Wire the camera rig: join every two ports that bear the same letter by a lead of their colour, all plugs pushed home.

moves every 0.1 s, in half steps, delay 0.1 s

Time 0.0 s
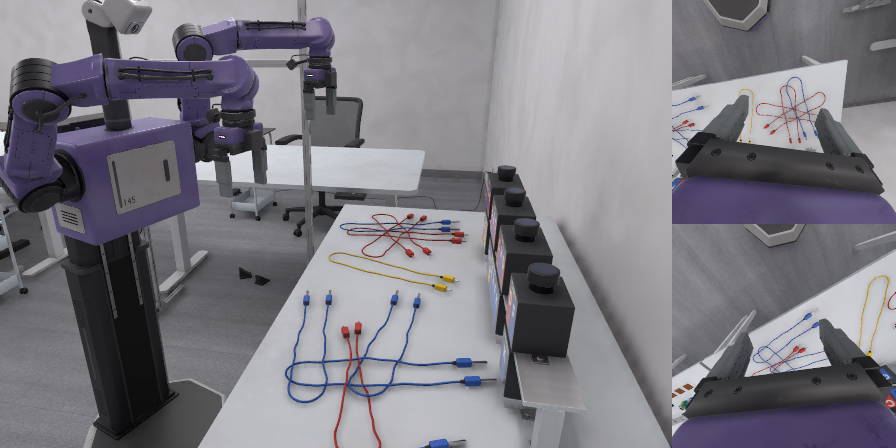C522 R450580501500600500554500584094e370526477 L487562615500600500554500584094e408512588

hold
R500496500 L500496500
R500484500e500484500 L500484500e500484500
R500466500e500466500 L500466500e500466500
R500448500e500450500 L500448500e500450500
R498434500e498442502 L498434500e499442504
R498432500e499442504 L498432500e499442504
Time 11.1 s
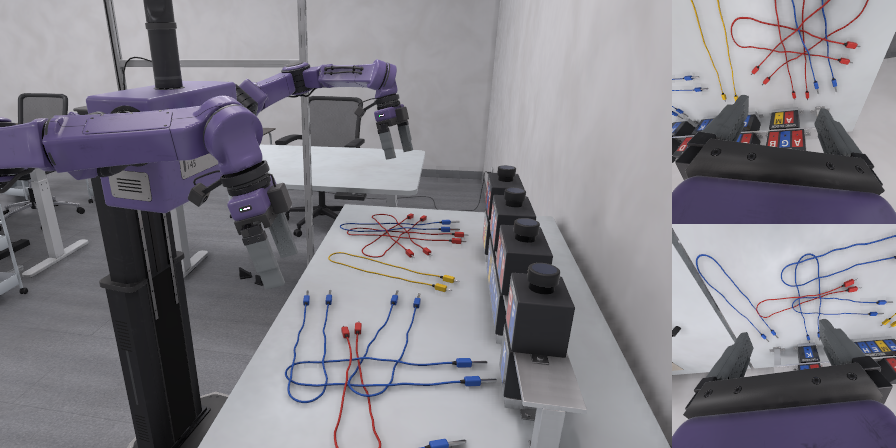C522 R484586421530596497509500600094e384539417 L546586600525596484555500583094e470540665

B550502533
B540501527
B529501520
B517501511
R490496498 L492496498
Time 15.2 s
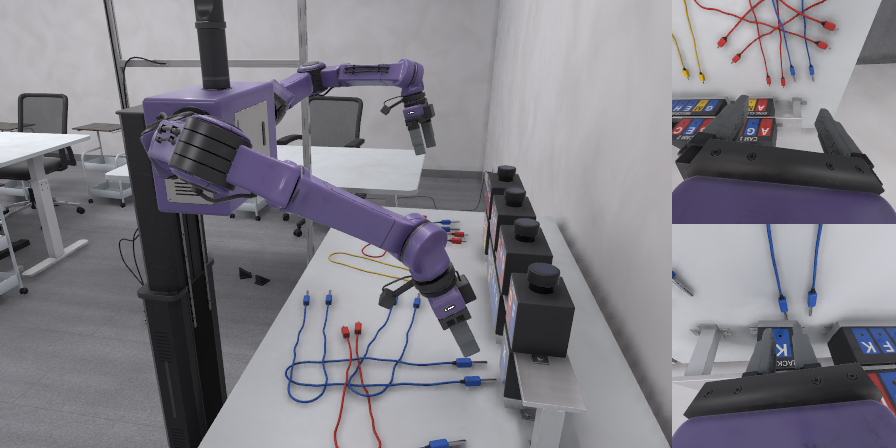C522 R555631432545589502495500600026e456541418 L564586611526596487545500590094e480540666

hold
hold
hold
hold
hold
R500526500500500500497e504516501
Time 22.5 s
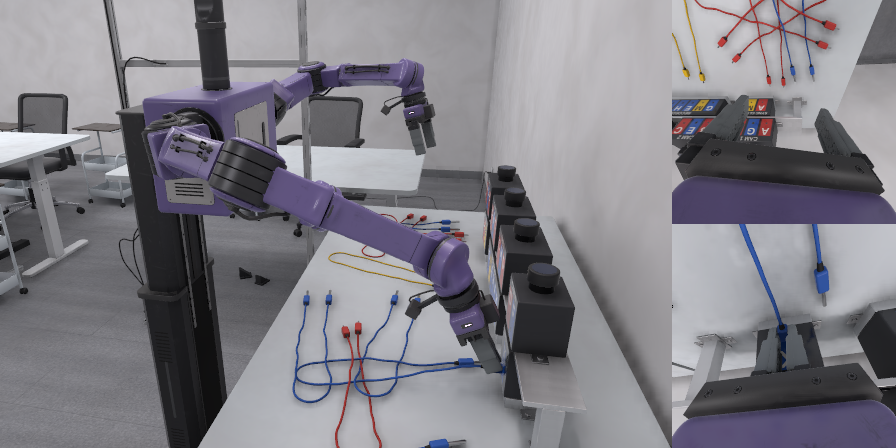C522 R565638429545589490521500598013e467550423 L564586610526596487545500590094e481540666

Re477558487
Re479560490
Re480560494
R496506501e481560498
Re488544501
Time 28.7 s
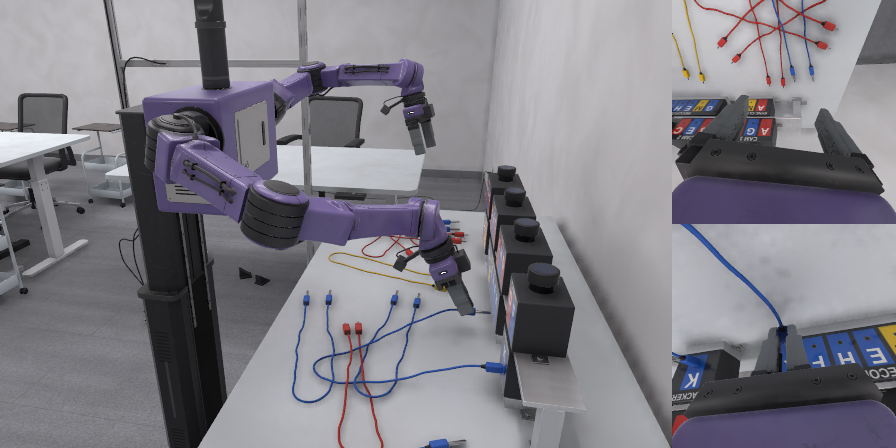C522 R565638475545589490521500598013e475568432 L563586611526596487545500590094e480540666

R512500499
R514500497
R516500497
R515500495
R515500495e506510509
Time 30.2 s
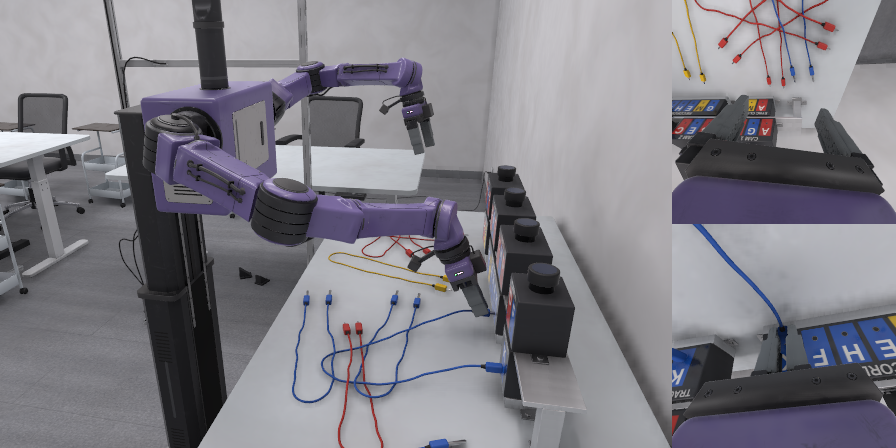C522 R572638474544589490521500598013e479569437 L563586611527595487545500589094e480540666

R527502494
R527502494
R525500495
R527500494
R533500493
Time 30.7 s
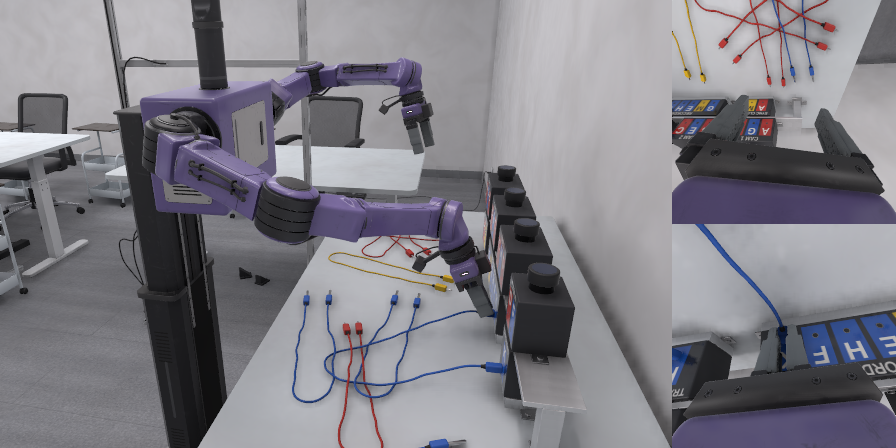C522 R574638473544589490521500598013e480569439 L562586611527595487545500589094e480540666

R537502492
R508504498500500498500
hold
hold
hold
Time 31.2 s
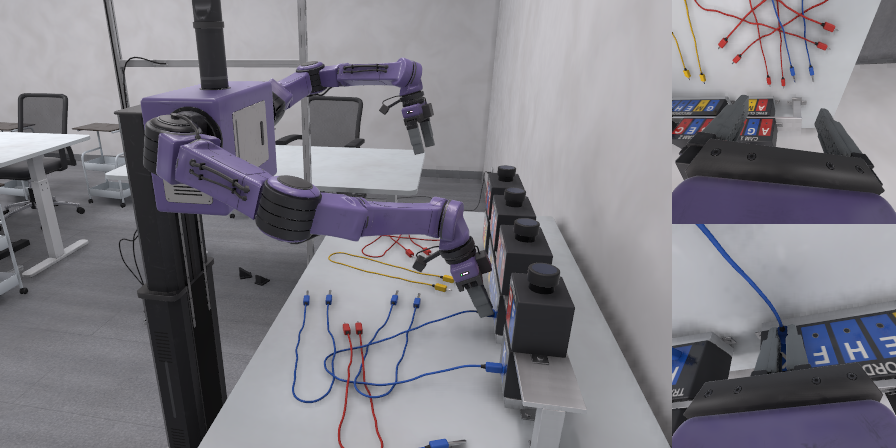C522 R574638473544589490521501598013e480569439 L563586611527595487545500590094e480540666

hold
hold
R504500499501500496500
R498500500 L506502499
R496500501
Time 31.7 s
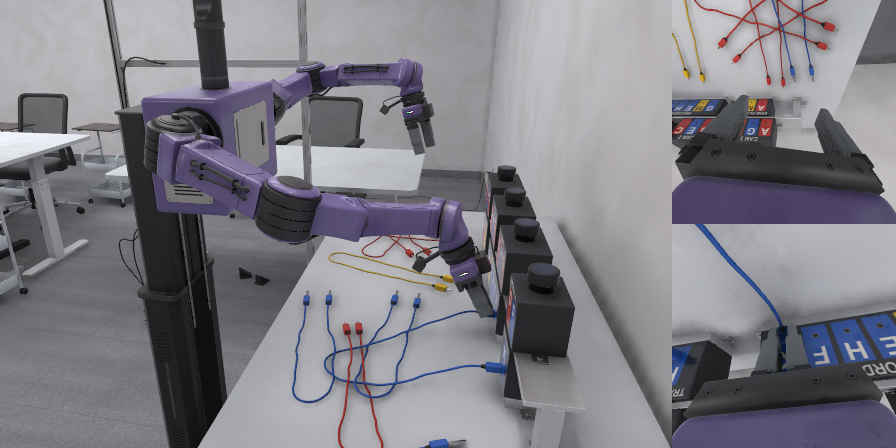C522 R574638473545589490521500598013e480568438 L563586611526596487545500590094e480540666

hold
hold
hold
R498498500
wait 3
R498498500500500500513
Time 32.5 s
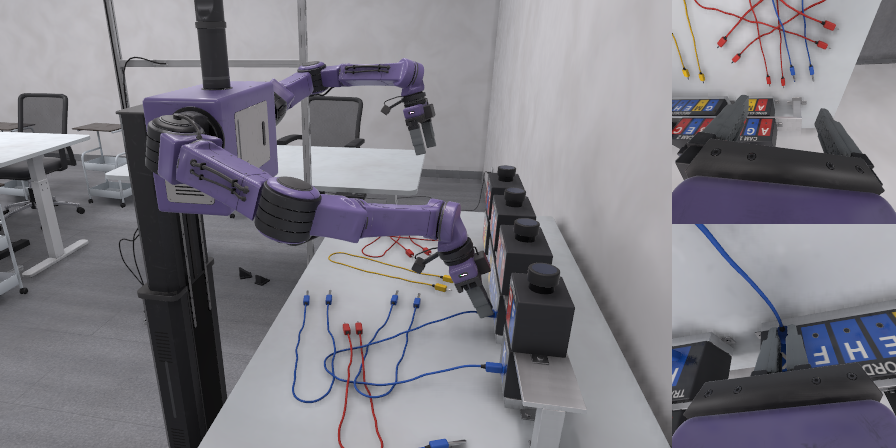C522 R574638473546588490521500598013e479568437 L564586611526596487545500590094e480539666

hold
hold
hold
hold
R484484503
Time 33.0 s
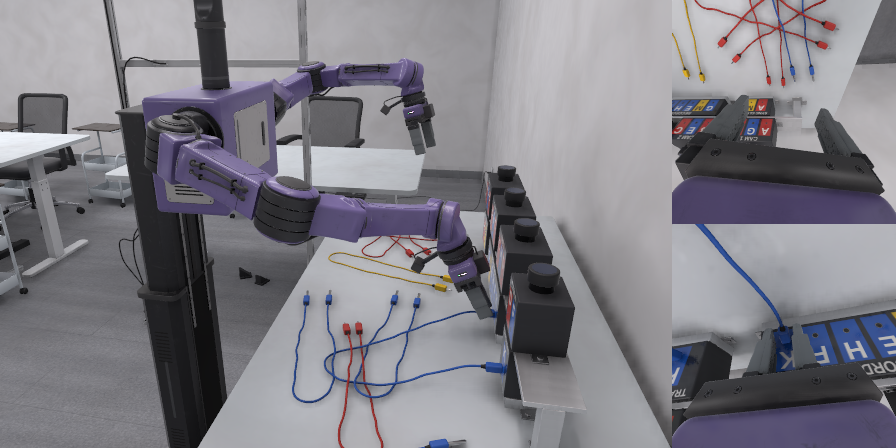C522 R574638473546588490521500598026e479568437 L564586611526596487545500589094e480539666

R464460506
R441432492500498502500
R424414469501494506500e442456431 L497500497500500500460
R416404442500490508500e424458422 L499510476500500498460
R411402421500488510500 L501524449500502498460
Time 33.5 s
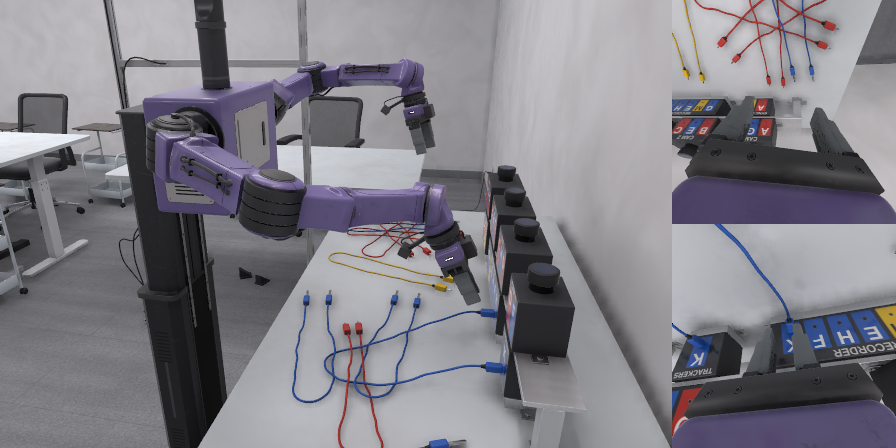C522 R567629472545589491520500598026e474563430 L564586611526596487545500590080e480539666

R413404410501486512500 L504544413499502496473
R412406404503486512500 L504562385497504495500
R412406404503484514500 L503574364496506493500e568466444
R411406402501484514500 L506580356494506491500e577470432
R411404402501484514500 L505582352494506489500e583478421
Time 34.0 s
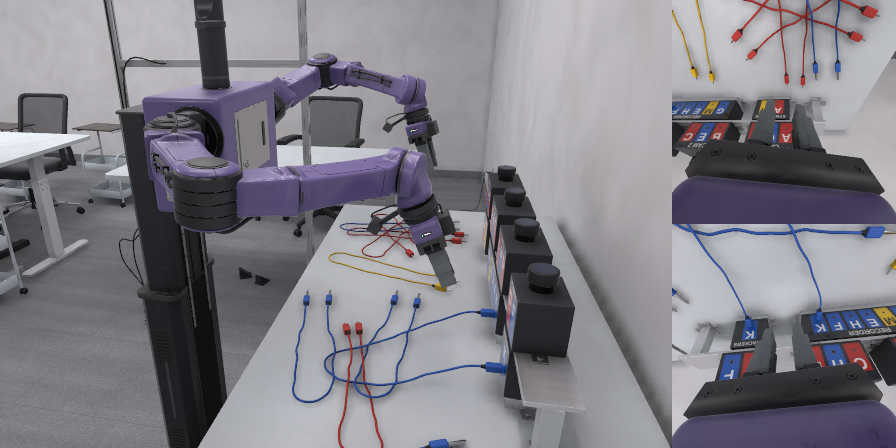C522 R547608453539592496510500600026e455554416 L565597591529595485546500589027e489533660

R411404402501484512500 L504582350494508489500e587486410
R414406404501486512500 L504582348494508489500
R414408406501486512500 L504580348492508490500
R425434418500490510500 L504580348492508490500e579512381
R441466433500492508500 L504580350492506490500e571526376
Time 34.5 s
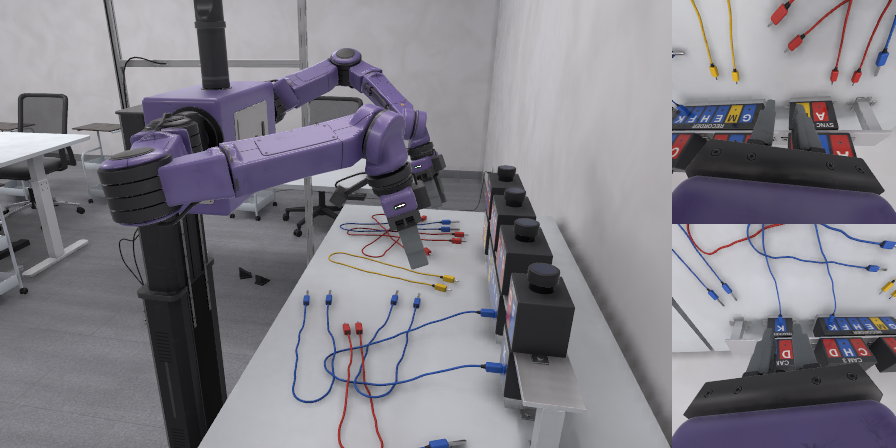C522 R530589434532595500499500600026e435549409 L566614561534592481550499586027e506530641

R462492455 L504582350492506491500e564540372
L505584354494506491500e554548370
L504584378494506493500
R498500498 L501580412
L501560449
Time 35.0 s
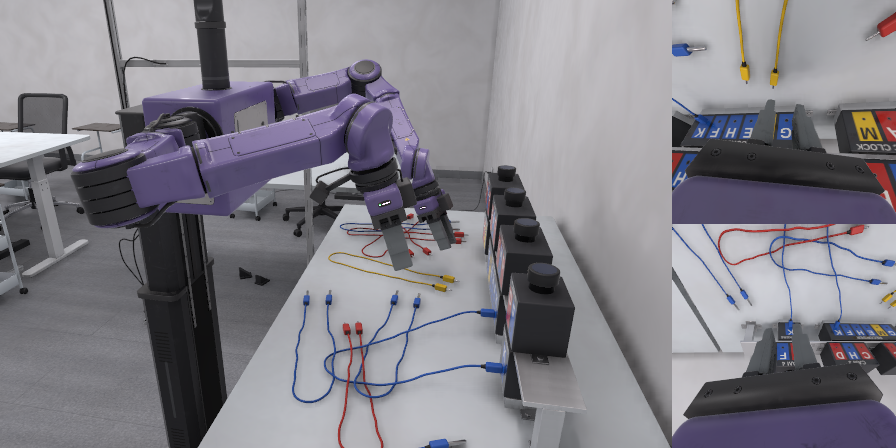C522 R524587426529596501497500600026e427549409 L567631533538589476554500584027e519537615

hold
hold
L500502498498500498500
R500500500
hold
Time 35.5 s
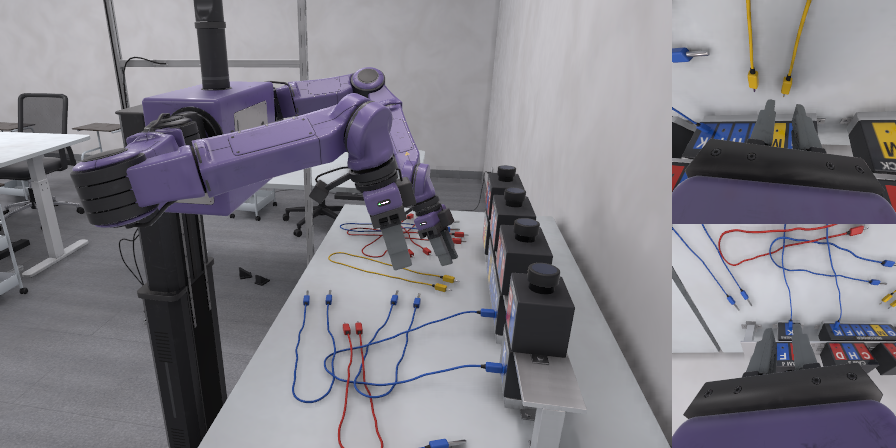C522 R523587427529596501497500600026e427549409 L567636528539588475554500584027e521542608

hold
L498526502500500500497
L497550503
L497566503e506544489
L498562500
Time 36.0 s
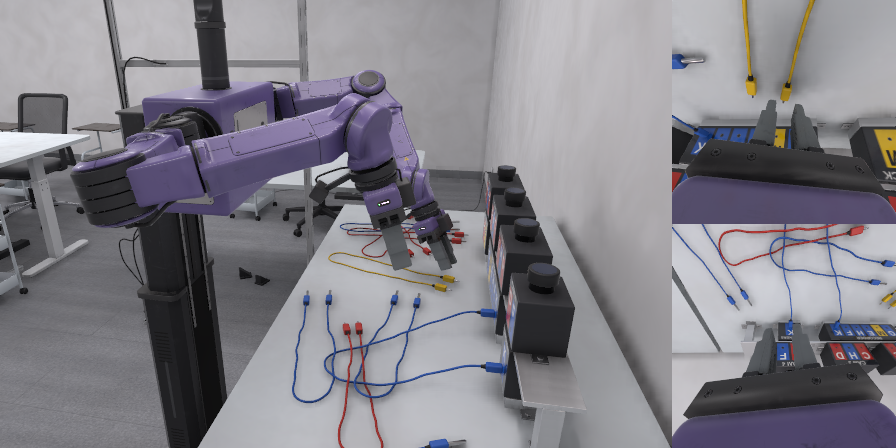C522 R523587427529596501497500600026e427550409 L567641528539588474554500584024e521543607

L500544500
L500522500500500500476
hold
hold
hold
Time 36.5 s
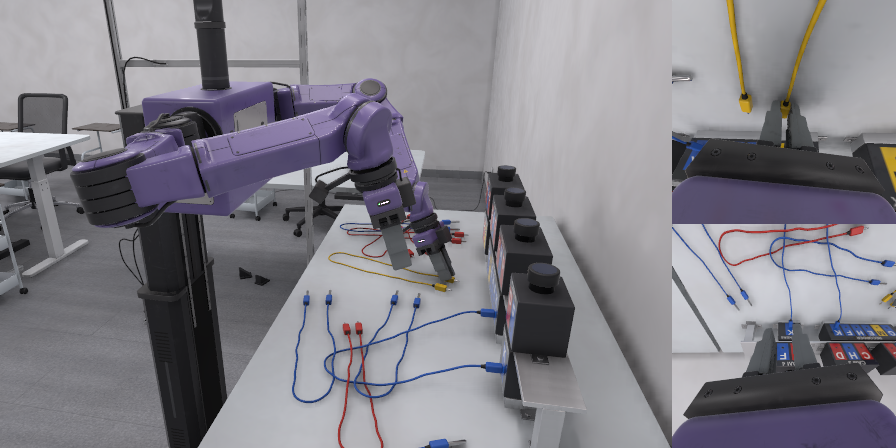C522 R523586427529596501497500600026e427550409 L566647528539588474554500584013e522549606

L500500500
L500476502
L502448508500498500500
L511416532500490498500
L522402563500482500500e484438561
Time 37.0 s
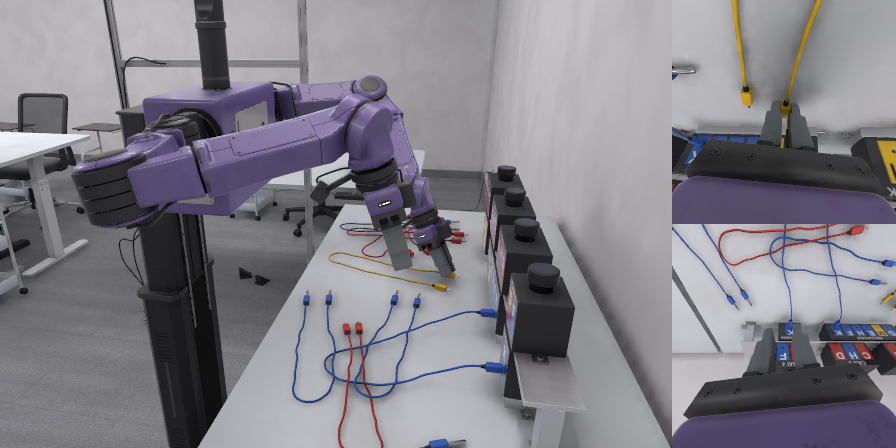C522 R524587427529596501497500600026e427550409 L567643529539588475554500584013e522547607

L533414597500474500500e478444578
L543436624500468500500e475462585
L549470641500466500500e473480586
L554496646500466500500e475498581
L561524632500468500500e485516554
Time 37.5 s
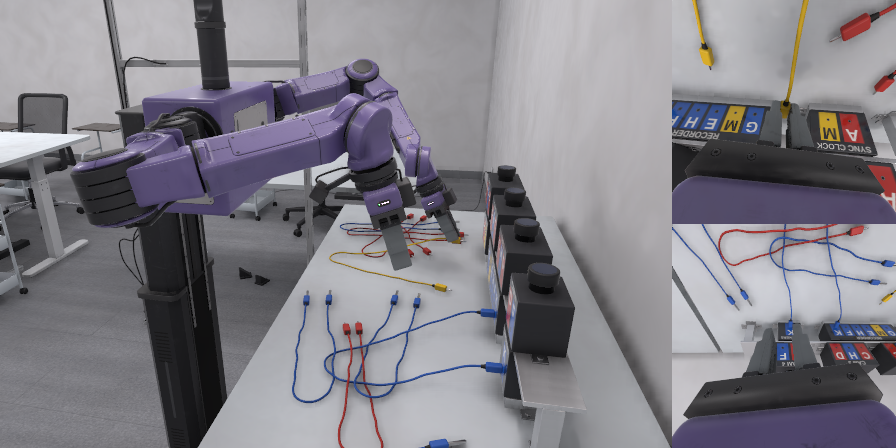C522 R523587427529596501497500600026e427549409 L574629550544588482537500593013e517537621

L568544606502472500500e497530525
L569552565502480500500
L563546527
L544530505
hold
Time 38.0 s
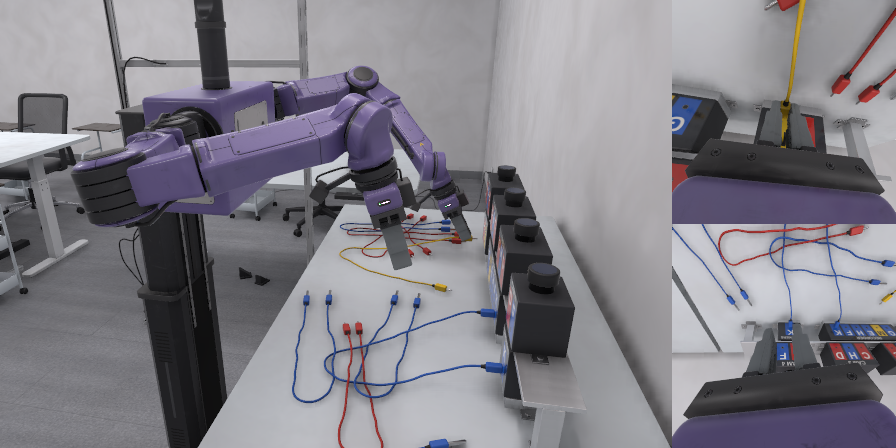C522 R523587427529596501497500600026e427549409 L588637567546588490522500598013e517542627

hold
hold
hold
hold
L502498500
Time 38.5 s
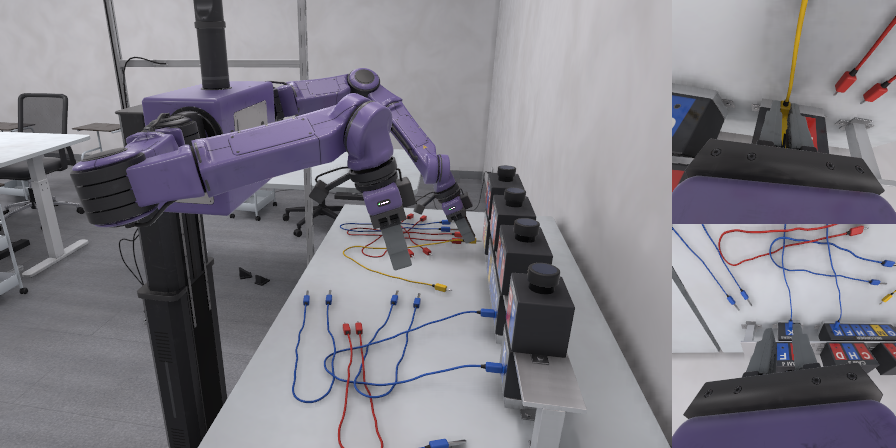C522 R523587427529596501497500600026e427549409 L589638566546588490522500598013e518543625

L504496499501500504500
L506494499
L510494498
L511498496
L514498497
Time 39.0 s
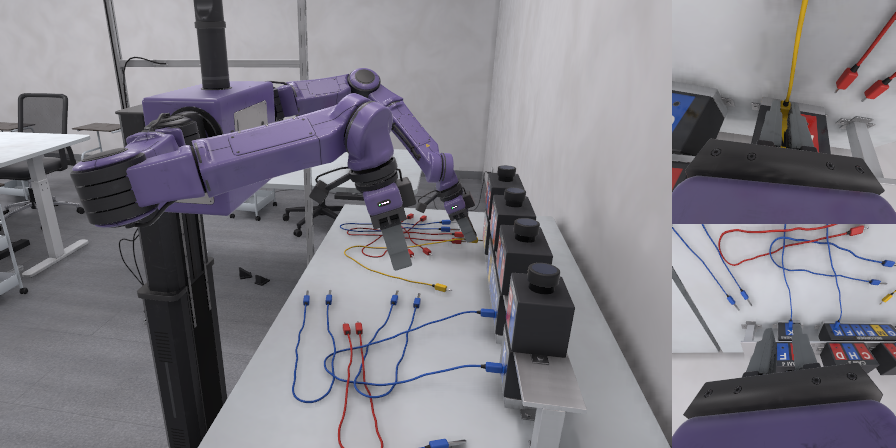C522 R523587427529596501497500600026e427549409 L590638566545589490522500598013e518543624

L516500497
L516500497
L516498497
L518498496
L522498495
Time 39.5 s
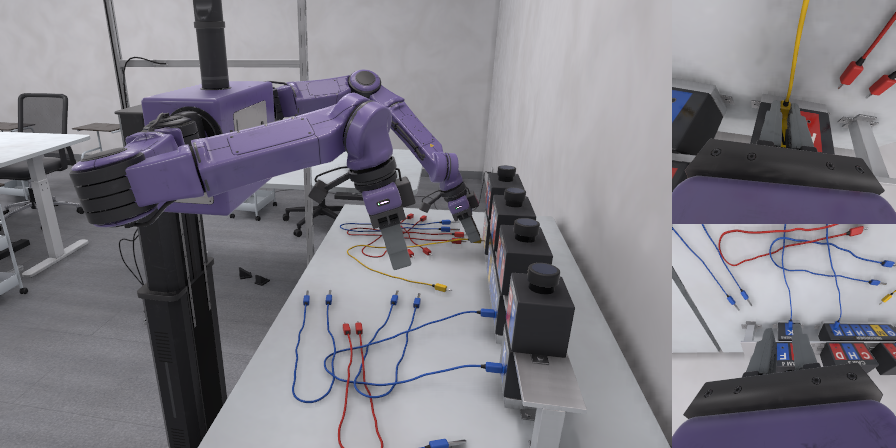C522 R523586427529596501497500600026e427549409 L593638566544589490522500598013e519544622

L522498495
L523498495
L527500494
L531500493
L533500493
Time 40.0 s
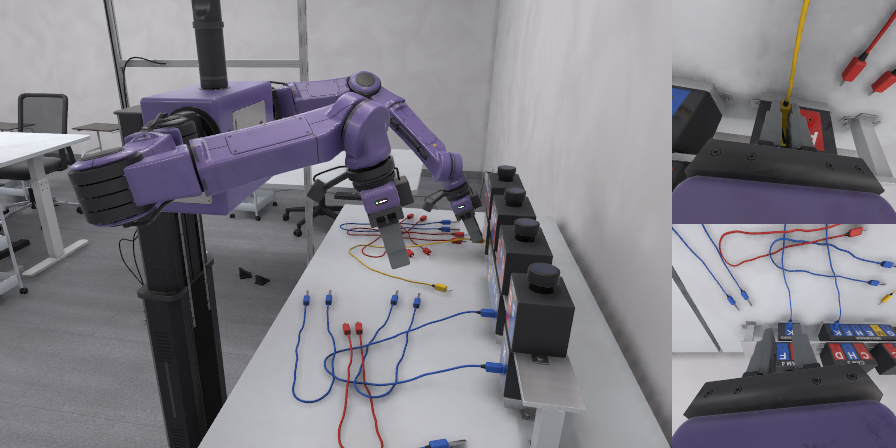C522 R523586427530596501497500600026e427549409 L594638565543590491522500598013e519545620

L533500493
L537500492
L543500493
L508508498500500500500
hold
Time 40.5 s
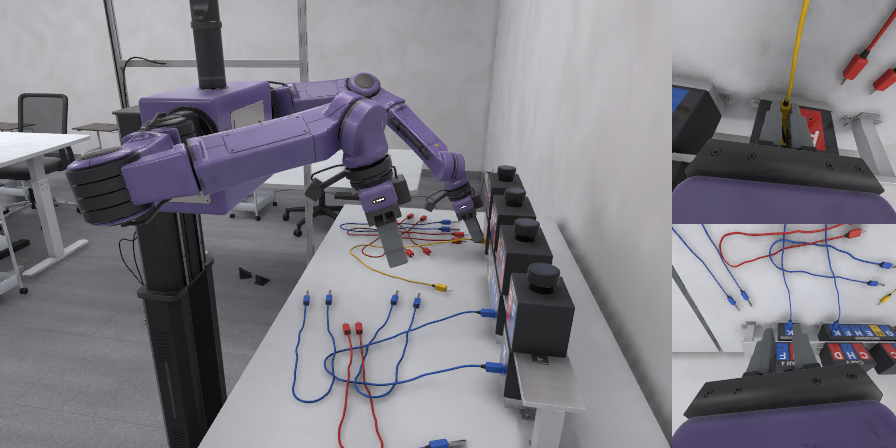C522 R522586427530595500497501600026e427549409 L594638565542591491522500598013e520547619

hold
hold
hold
R506502501 L510506498
L506506499
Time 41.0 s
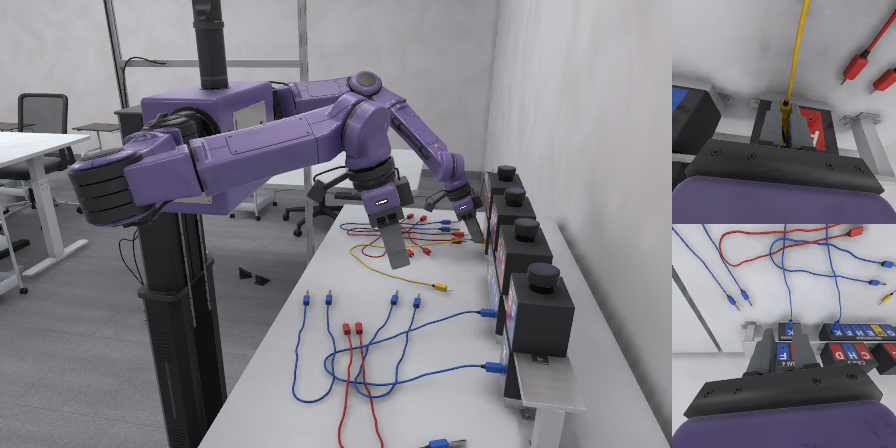C522 R523586427530596500497500600026e427549409 L594638565542590491522499598013e520545619

L500506500
L496506501
hold
hold
hold
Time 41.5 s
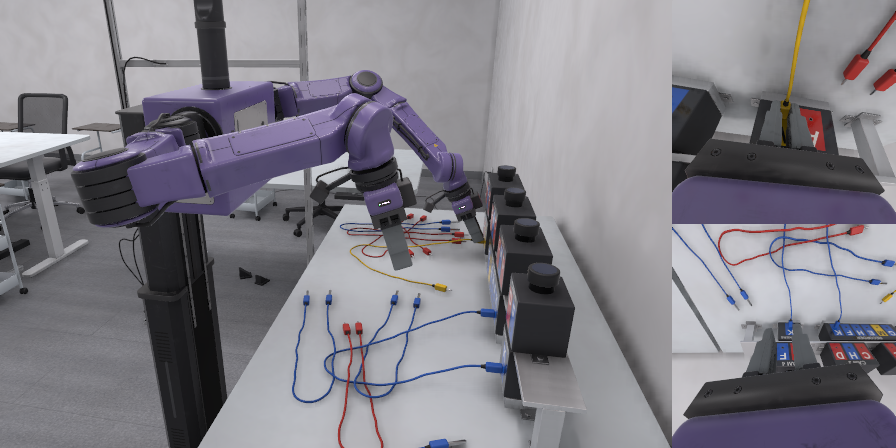C522 R524587427529596501497500600026e427549409 L594638565543590491522500598013e519544620

L500500500500500500500
hold
hold
hold
L500500500500500500513
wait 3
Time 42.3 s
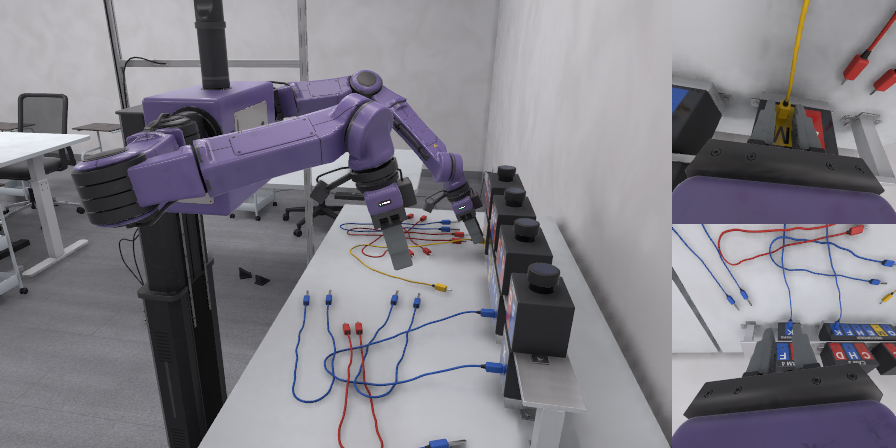C522 R524587427529596501497500600026e427549409 L594638565543590491522500598026e519544620

hold
L486488503500500502500
L471472508
L457456530
L453448555
L457462585500500498500e456472591
L466488608497498497500e452492598
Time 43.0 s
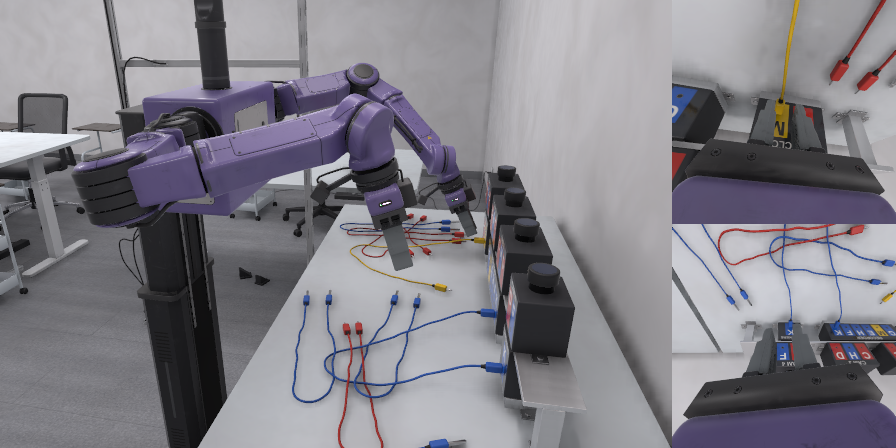C522 R524587427529596501497500600026e427549409 L589632569543590491522499598026e516539626

L477520601e460512580
L486544577e476522550
L493544542
L496530519
hold
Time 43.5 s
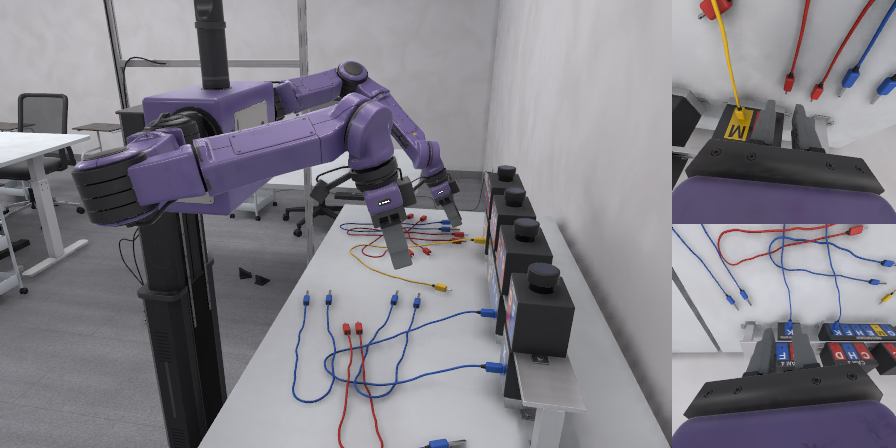C522 R524586427529596501497500600026e427549409 L584634586544589490521500598026e509540640

hold
hold
hold
L500524500500500498500
L500550498
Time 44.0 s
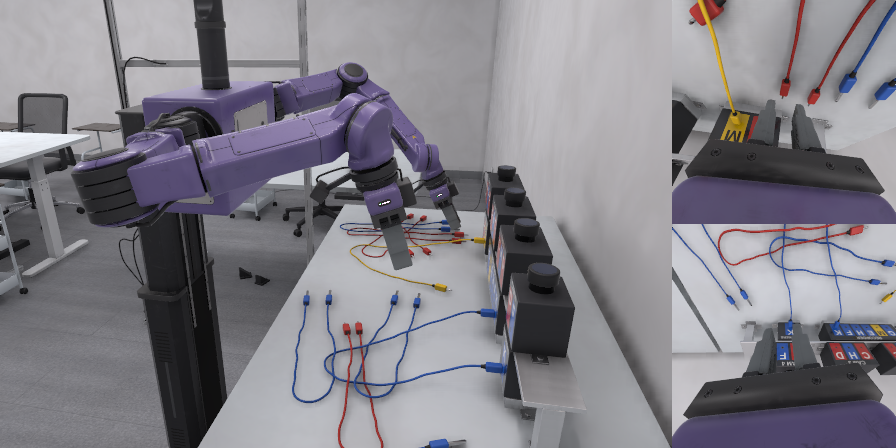C522 R524587427529596501497500600026e427549409 L584636587544589490521500598026e509540641

L500566498
L500562500
L498542500
L498522500500500500474
hold
